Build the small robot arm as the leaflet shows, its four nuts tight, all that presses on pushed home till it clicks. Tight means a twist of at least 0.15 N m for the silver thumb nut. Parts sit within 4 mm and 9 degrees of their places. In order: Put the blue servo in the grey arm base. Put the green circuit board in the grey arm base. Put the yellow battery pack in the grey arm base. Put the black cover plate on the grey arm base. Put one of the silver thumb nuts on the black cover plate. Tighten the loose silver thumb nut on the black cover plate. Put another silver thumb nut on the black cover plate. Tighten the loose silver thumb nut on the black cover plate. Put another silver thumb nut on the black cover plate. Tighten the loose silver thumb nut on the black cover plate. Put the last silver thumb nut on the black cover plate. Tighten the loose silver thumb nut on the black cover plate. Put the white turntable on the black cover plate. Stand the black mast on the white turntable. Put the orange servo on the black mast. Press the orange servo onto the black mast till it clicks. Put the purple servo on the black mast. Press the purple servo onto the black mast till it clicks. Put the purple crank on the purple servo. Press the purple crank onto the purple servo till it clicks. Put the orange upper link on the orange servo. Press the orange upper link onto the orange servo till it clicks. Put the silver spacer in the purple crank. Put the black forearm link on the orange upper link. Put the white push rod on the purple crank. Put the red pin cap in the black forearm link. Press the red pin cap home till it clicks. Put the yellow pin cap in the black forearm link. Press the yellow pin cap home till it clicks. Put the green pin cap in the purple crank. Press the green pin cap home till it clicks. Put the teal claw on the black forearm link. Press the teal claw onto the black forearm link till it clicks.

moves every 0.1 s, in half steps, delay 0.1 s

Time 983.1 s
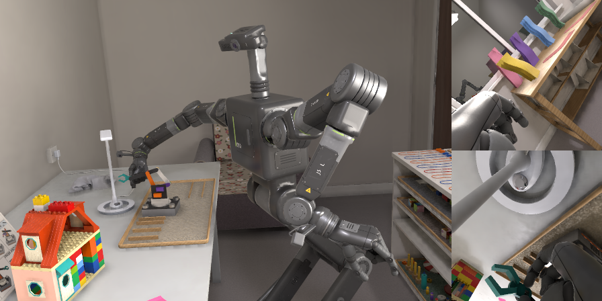C515 R390642693497492400506600492004t518532607i519558609m506545563r490543556l478542551e460584737 L577637469544589491423543548035t515488624i515419625m507456574r490459566l478461560e573538496

R498498496
R498498493504498501500
R498498493
R497498494503500500500
R498498496504500498500
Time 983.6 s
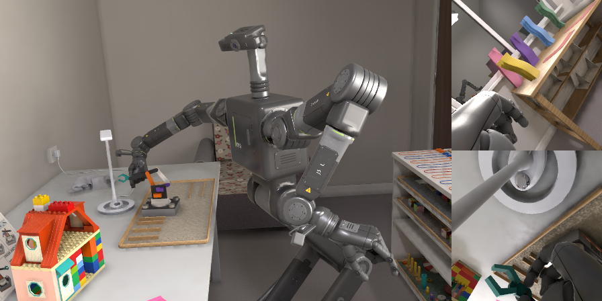C515 R390641692499495400505600494004t518532607i519558609m506545563r490543556l478542551e460583737 L577637469544589491423543548035t515488624i515419625m507456574r490459566l478461560e573538496

R498498493
R498498493503498500500
hold
hold
hold
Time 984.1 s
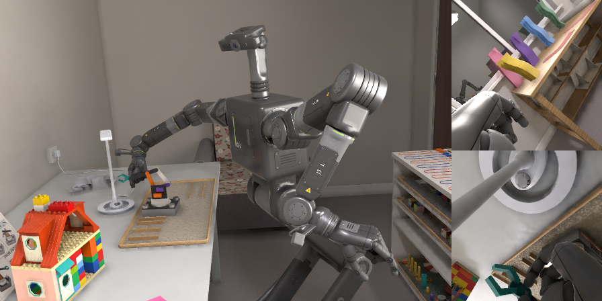C515 R389641691500497400505600497004t518532607i520558609m506545563r490543556l478542551e460583737 L577637469544589491423543548035t515488624i515419625m507456574r490459566l478461560e573538496

R499500501
R499500501497500500500
R499500501
R499500501496500499500
R499500504
R499502504497500500500
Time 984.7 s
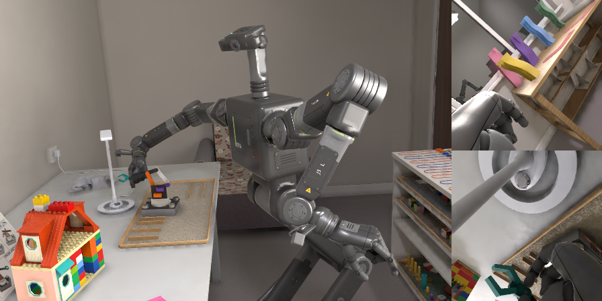C515 R389641692500494400506600494004t518532607i520558609m506545563r490543556l478542551e459583737 L577637469544589491423543548035t515488624i515419625m507456574r490459566l478461560e573538496

hold
Rt502509495
hold
hold
hold
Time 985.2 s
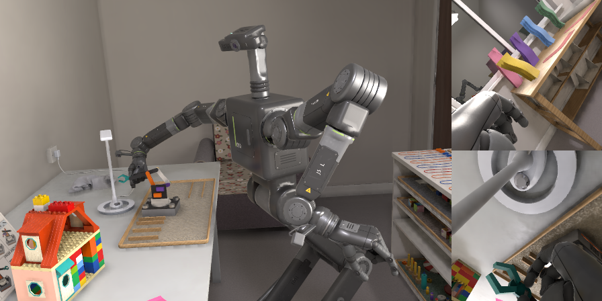C515 R389641692500494400506600494004t519532607i520558609m506545563r490543556l478542551e459584737 L577637469544589491423543548035t515488624i515419625m507456574r490459566l478461560e573538496

R498498496
R498498493
hold
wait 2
Rt500505498i500494497
Rt501500500i500499500
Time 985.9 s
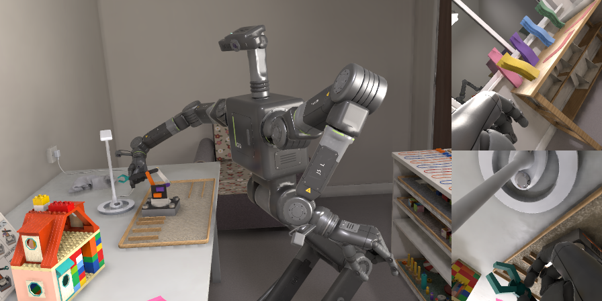C515 R389641692500494400505600494004t519532607i520558608m506545563r490543556l478542551e459584737 L577637469544589491423543548035t515488624i515419625m507456574r490459566l478461560e573538496

Rt500499500i500501500
Rt500498500i500502500
Rt500497500i500503500
Rt500497500i500503500
Rt499495500i499507499m500499504r500498504l500499503
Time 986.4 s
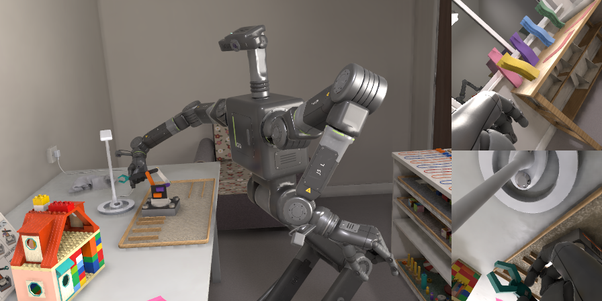C515 R389641692500494400505600494007t519530607i519560609m506545563r490543556l478542551e459584737 L577637469544589491423543548035t515488624i515419625m507456574r490459566l478461560e573538496

Rt499498499m500498507
Rt499499499m500498507r500498507l501498506
Rt499501499i499501500m500500506r500500504
Rm500501504r500500504l500500503
Rm500501503l500500502
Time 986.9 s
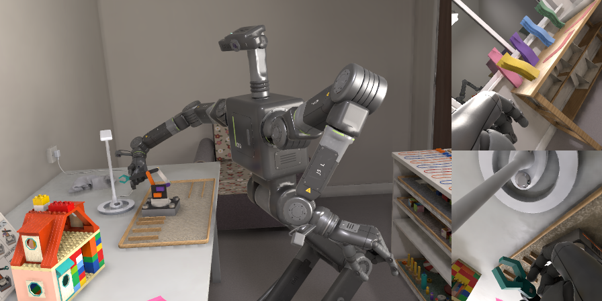C515 R389641692500494400505600494013t518527606i518567608m506543571r490541562l479539557e459584737 L577637469544589491423543548035t515488624i515419625m507456574r490459566l478461560e573538496

Rr500500502
hold
Rr500499501l501500501
R499500501r500499501
R500500511
R499500521
R498500528
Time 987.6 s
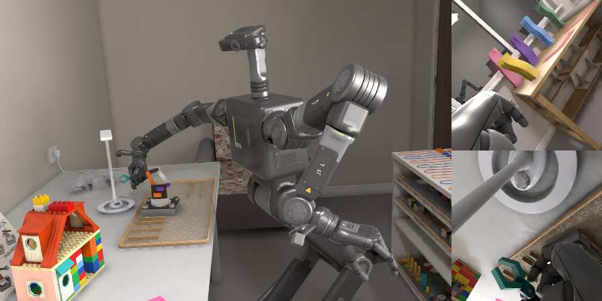C515 R390641692500494400505600494013t518527606i517567608m506544574r490540566l479539559e459584737 L577637469544589491423543548035t515488624i515419625m507456574r490459566l478461560e573538496

R497500533
R498500545
R500502555
R500502541
hold
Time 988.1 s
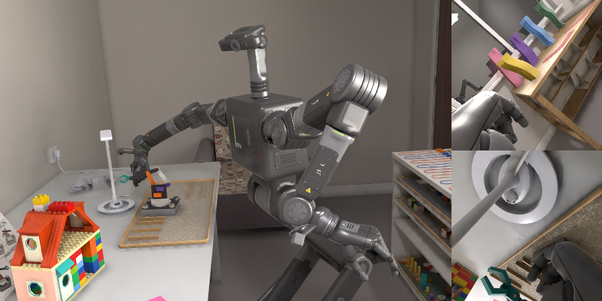C515 R390642703500494400506600494013t518527606i517567608m506544574r490540566l479539559e458586736 L577637469544589491423542548035t515488624i515419625m507456574r490459566l478461560e573538496

hold
hold
hold
R499498499
Rt500497505i499504506
Rt500487514i497516515
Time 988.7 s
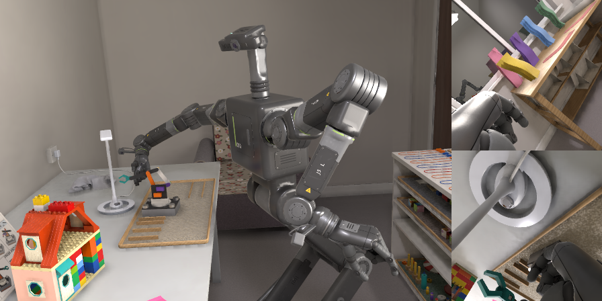C515 R390642705500494400506600494013t518527606i517567608m506544574r490540566l479539559e458586735 L577637469544589491423543548035t515488624i515419625m507456574r490459566l478461560e573538496

Rt499473518i497529516
Rt500468511i499531507
Rt499476502i501519500
Rt498487499i501509499
Rt498494499
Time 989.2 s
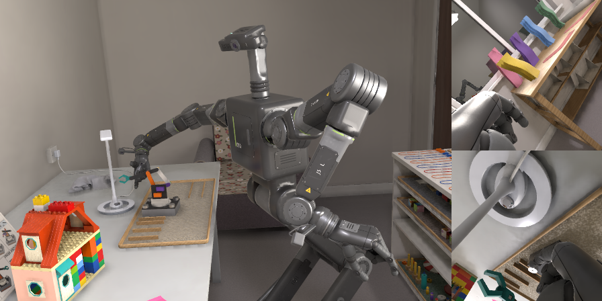C515 R390642706500494400505600494064t517494624i515602624m506544574r490540566l479539559e458586736 L577637469544589491423543548035t515488624i515419625m507456574r490459566l478461560e573538496

hold
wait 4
R501492496504510496500t500504501i500490502
R506484494508522491500t500509502i500485502
R510472493511530488500t500514501i500484501
R511466491511532486500t500513500i500488500
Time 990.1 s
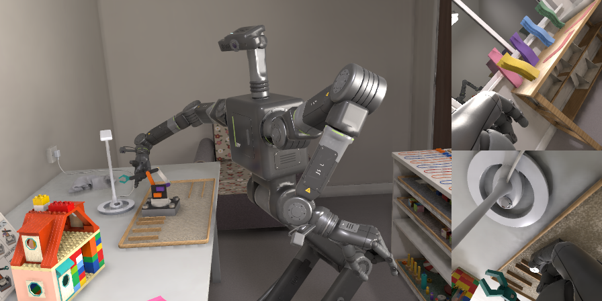C515 R390641705492496400508600496063t515492624i515596625m506544574r490540566l479539559e461582738 L577637469544589491423543548035t515488624i515419625m507456574r490459566l478461560e573538496

R511462491510534484500t500510500i500489500
R508460491505536483500t500510500i500488500
R507458493502536483500t500512500i500488500e547450514
R507458493500534483500t500510500i500490500
R507460493497534483500t500510500i500495500
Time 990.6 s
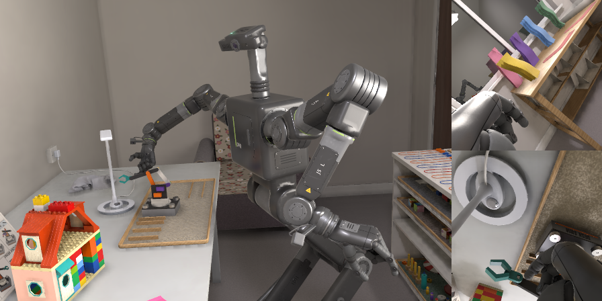C515 R391632703463506407521598498033t515511625i515576626m506544574r490540566l479539559e474566743 L577637469544589491423543548035t515488624i515419625m507456574r490459566l478461560e573538496

R505462491495534482500t500509500i500497500
R505464491492534482500t500510498i501487497m500500499r500500499l500500499
R504466493490532482500t500500499i500499500m500500501r500500501l500500501
R504470493488530480500t500503499i500497499l500500501
R504474493487530479500t499499501i499506501m500500501r500500501
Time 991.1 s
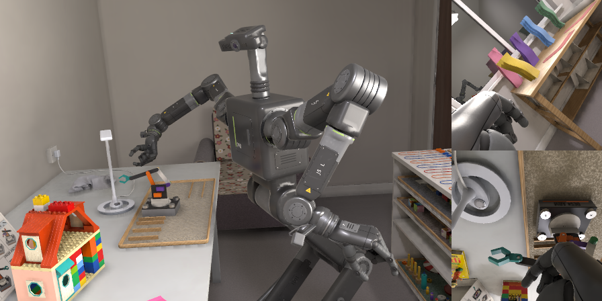C515 R392622702438509422533593484014t515525624i516564624m506544574r490540565l479539559e483556744 L577637469544589491423543548035t515488624i515419625m507456574r490459566l478461560e573538496

R504478493484528479500t500501501
R504480493484528479500
R503482491482526478500
R503484491482526478500
R503488491481526476500
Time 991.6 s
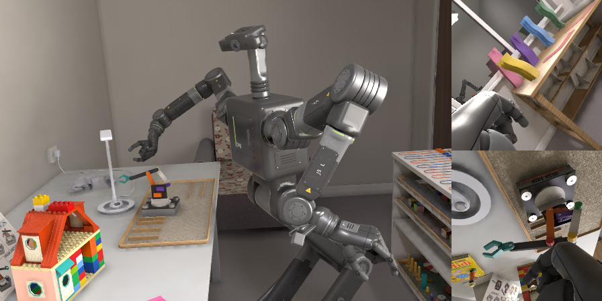C515 R393617701422513439543582462017t515524624i515570625m506544575r490540566l479539560e487549743 L577637469544589491423543548035t515488624i515419625m507456574r490459566l478461560e573538496

R503492494481524476500
R504494493482524475500
R503494491482522475500
R503496491482522475500
R501500493482524475500
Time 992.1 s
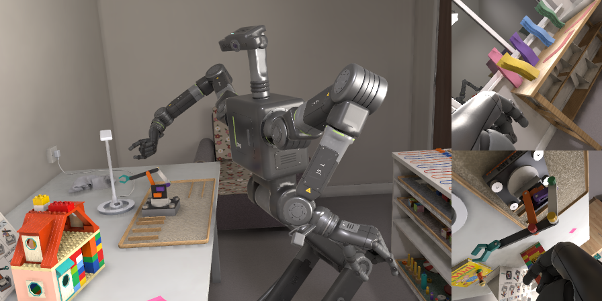C515 R394615700414522454548564440017t515524624i515570625m506544575r490540566l479539560e488545742 L577637469544589491423542548035t515488624i515419625m507456574r490459566l478461560e573538496

R503502491484524474500
R504504490482522472500
R503504491482522472500
R501506493484522474500
R501508493485522472500
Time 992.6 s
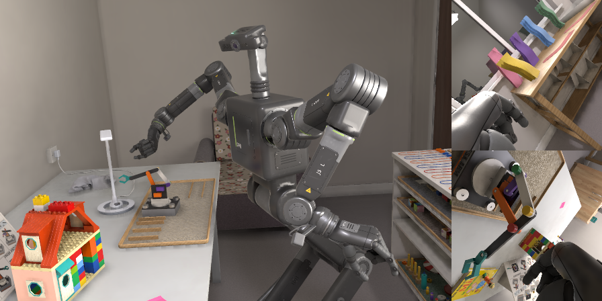C515 R395616699413537468546541422017t515524624i515570625m506544575r490540566l479539560e487542741 L577637469544589492423542548035t515488624i515419625m507456574r490459566l478461560e573538496

R503510491485522472500
R503510491485522472500
R503512491485522472500
R500512492488524472500
R500514492488524472500
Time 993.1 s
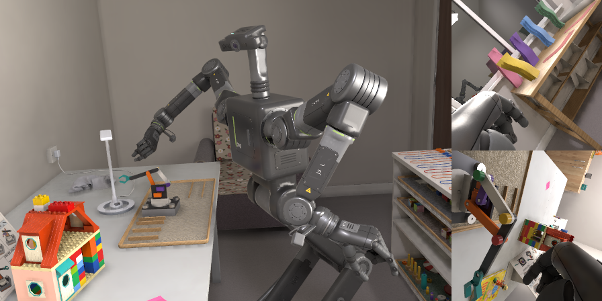C515 R396620697419554479537519409017t515524624i515570625m506544575r490540566l479539560e484540739 L577637469544589492423542548035t515488624i515419625m507456574r490459566l478461560e573538496

R498514493488524472500
R498516493488522472500
R497518492489524471500
R496518493489524471500
R493518493489526471500
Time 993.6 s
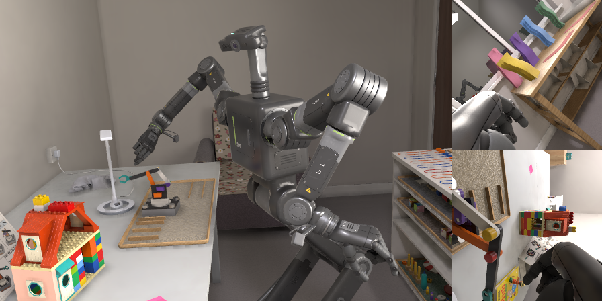C515 R397624696431571488519502402017t515524624i515570625m506544575r490540566l479539560e479537736 L577637469544589492423542548035t515488624i515419625m507456574r490459566l478461560e573538496

R491518495491526472500
R490518493494524475500
R489516495495520479500
R486522498495512487500
R483526498497506494500
